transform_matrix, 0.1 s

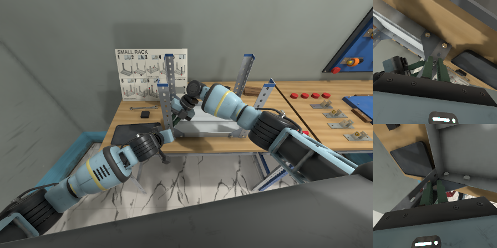R 578 -12 81, -13 62 -77, -14 -79 -60, 12. L 536 2 77, 71 -37 -60, 16 92 -37, 12. Base. Head -10 49. Camera 140 -13 577, 65 -11 -75, -17 -99 0
right matrix: 0.982 -0.139 -0.132 0.578 -0.028 -0.785 0.619 -0.012 -0.189 -0.604 -0.775 0.081; gripper: 0.012
left matrix: -0.689 0.158 0.708 0.536 -0.166 0.916 -0.366 0.002 -0.706 -0.369 -0.604 0.077; gripper: 0.012
base: 0.000 0.000 0.000
head: -0.172 0.850

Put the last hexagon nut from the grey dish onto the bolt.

right matrix: 0.981 -0.139 -0.132 0.578 -0.028 -0.785 0.619 -0.012 -0.190 -0.604 -0.774 0.081; gripper: 0.000
left matrix: -0.689 0.158 0.708 0.540 -0.166 0.916 -0.366 0.001 -0.706 -0.369 -0.604 0.076; gripper: 0.000
head: -0.175 0.850
